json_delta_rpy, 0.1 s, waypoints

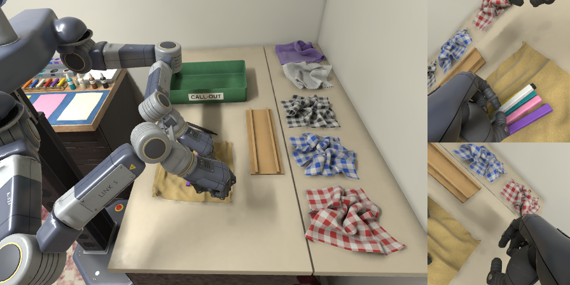R 552 -245 87, 0 0 -100, 99 13 0, 9, tips 18 30 106, 18 64 108, 6 43 74, -10 40 66, -22 39 60. L 503 -100 16, 0 0 -100, -99 17 0, 0, tips 19 -35 107, 19 -54 108, 7 -45 63, -10 -42 56, -22 -41 51. Base. Camera 602 -637 641, -7 71 -70, 100 4 -7

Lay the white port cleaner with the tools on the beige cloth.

{"right": {"position": {"x": -0.2, "y": 0.3, "z": -0.4}, "thumb": {"thumb_x": 0.0, "thumb_y": -0.6, "thumb_z": 0.0}, "index": {"index_x": -0.1, "index_y": 0.1, "index_z": -0.1}, "middle": {"middle_x": 0.8, "middle_y": 0.7, "middle_z": -0.8}, "ring": {"ring_x": 0.0, "ring_y": 0.0, "ring_z": -0.4}, "little": {"little_x": 0.2, "little_y": -0.1, "little_z": 0.0}}, "left": {"position": {"x": -0.2, "y": 0.0, "z": -1.9}, "rotation": {"roll": -0.4, "pitch": -0.2, "yaw": 0.4}, "grip": 0.01, "thumb": {"thumb_x": 0.4, "thumb_y": -9.3, "thumb_z": -4.4}, "index": {"index_x": 1.6, "index_y": 8.6, "index_z": -5.5}, "middle": {"middle_x": 0.0, "middle_y": 0.7, "middle_z": 0.5}, "ring": {"ring_x": -0.1, "ring_y": -0.2, "ring_z": -0.2}, "little": {"little_x": 0.3, "little_y": 0.0, "little_z": 0.0}}, "base": {"forward": 0.0, "left": 0.2, "turn_left": 0.0}}
